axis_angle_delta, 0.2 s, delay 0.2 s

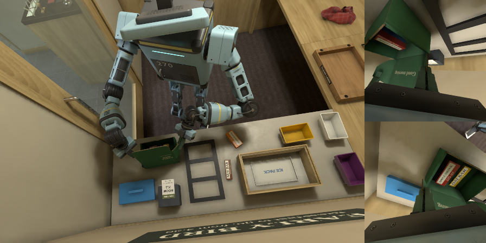R 597 -99 173, 17 18 -97, -90 43 -8, 2. L 474 133 156, 79 -16 -59, 26 96 9, 2. Base. Camera 696 366 1182, -33 -24 -91, -31 94 -13

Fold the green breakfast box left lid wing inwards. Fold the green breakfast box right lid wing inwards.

right position: -1.8 1.4 0.0; rotation: 0.12 0.06 -0.99 29.8; gripper: 0.0
left position: 0.1 -3.2 -0.2; rotation: -0.13 -0.07 0.99 29.5; gripper: 0.1
base: 0.0 0.0 0.0
